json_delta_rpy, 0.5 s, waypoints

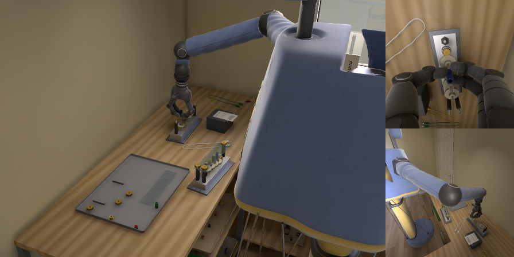R 694 -675 113, 6 -5 -100, 98 -16 7, 5, tips 0 -16 159, 15 10 159, -15 12 160. Base. Camera -69 1045 1127, 32 -80 -50, -93 -38 1

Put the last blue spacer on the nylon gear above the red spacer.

{"arm": {"position": {"x": 0.2, "y": 0.5, "z": -37.4}, "rotation": {"roll": -0.2, "pitch": -0.3, "yaw": 0.0}, "grip": 0.01, "thumb": {"thumb_x": 0.0, "thumb_y": 1.7, "thumb_z": -0.9}, "index": {"index_x": 0.0, "index_y": -0.7, "index_z": -0.1}, "middle": {"middle_x": 0.0, "middle_y": -3.4, "middle_z": -1.5}}}
